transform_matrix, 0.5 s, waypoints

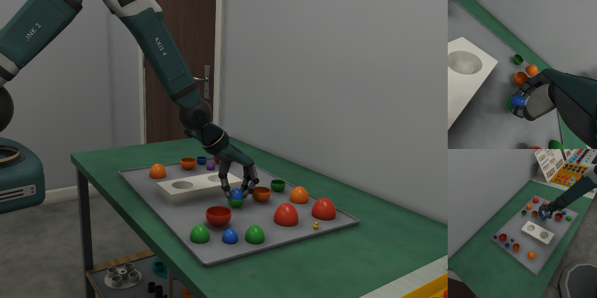R 562 -190 47, 0 0 -100, 93 -38 0, 24, tips 14 28 124, 24 66 125, 6 68 125. Base. Camera -111 -878 440, 65 71 -28, 75 -67 3
matrix: 0.377 0.926 -0.001 0.562 0.926 -0.377 -0.002 -0.190 -0.002 0.000 -1.000 0.047; gripper: 0.024; thumb: 0.014 0.028 0.124; index: 0.024 0.066 0.125; middle: 0.006 0.068 0.125
base: 0.000 0.000 0.000

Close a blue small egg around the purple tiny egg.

matrix: 0.377 0.926 -0.001 0.562 0.926 -0.377 -0.002 -0.189 -0.003 0.000 -1.000 0.046; gripper: 0.035; thumb: 0.014 0.021 0.125; index: 0.024 0.073 0.126; middle: 0.006 0.075 0.125
